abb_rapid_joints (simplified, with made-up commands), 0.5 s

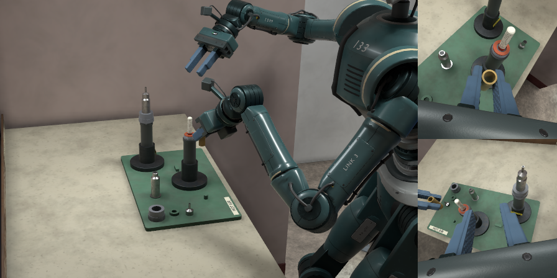R joints 57 63 -45 119 -99 58 4, 502 -183 287, 56 56 -61, 71 -71 -1, 34. L joints 36 19 -40 117 -143 81 9, 480 1 180, 49 -54 -68, -74 -68 0, 16. Torso joints 411. Base. Camera 446 1577 895, 1 -91 -42, -100 -2 2
T_ROB_R: MoveAbsJ [56.6,63.3,-44.6,118.8,-99.0,57.5,4.1], v10, fine, tool0;
T_ROB_R: g_MoveTo 34.4;
T_ROB_L: MoveAbsJ [35.5,19.0,-39.6,117.0,-142.6,80.5,9.1], v10, fine, tool0;
T_ROB_L: g_MoveTo 16.0;
Set_torso [411.4];
Set_base [0.0,0.0,0.0];

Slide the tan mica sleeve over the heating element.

T_ROB_R: MoveAbsJ [56.6,63.3,-44.6,118.8,-98.9,57.5,4.0], v10, fine, tool0;
T_ROB_L: MoveAbsJ [44.4,13.1,-39.9,113.3,-141.1,86.6,12.0], v150, fine, tool0;
T_ROB_L: g_MoveTo 12.5;
